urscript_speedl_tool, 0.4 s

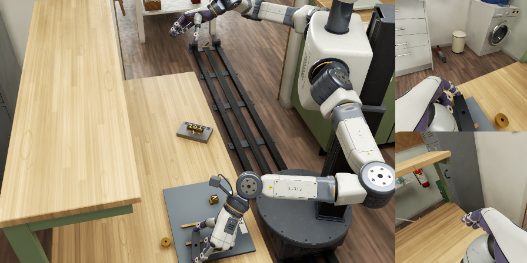R -54 738 1382, -43 64 -64, -80 6 60, 96, tips 15 -12 123, 21 106 124, 4 106 125, -13 107 122, -28 104 102. L -3 958 613, -66 75 10, 0 -13 99, 53, tips 15 0 124, 15 -94 126, 6 -44 66, -10 -41 58, -21 -41 53. Base. Camera 1004, 0 66 75, 100 0 0

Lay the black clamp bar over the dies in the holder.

speedl(in_tool([0.000, 0.000, 0.000, 0.00, 0.00, 0.00]), a=5) # right
rq_move(0) # right
set_thumb([0.000, 0.000, 0.000]) # right
set_index([0.000, 0.000, 0.000]) # right
set_middle([0.000, 0.000, 0.000]) # right
set_ring([0.000, 0.000, 0.000]) # right
set_little([0.000, 0.000, 0.000]) # right
speedl(in_tool([0.013, 0.003, -0.015, 0.00, 0.00, 0.00]), a=5) # left
rq_move(152) # left
set_thumb([0.000, 0.000, 0.000]) # left
set_index([0.000, 0.000, 0.000]) # left
set_middle([0.000, -0.001, -0.004]) # left
set_ring([-0.001, -0.002, -0.003]) # left
set_little([0.000, -0.001, -0.003]) # left
set_base([0.000, 0.000, 0.000])
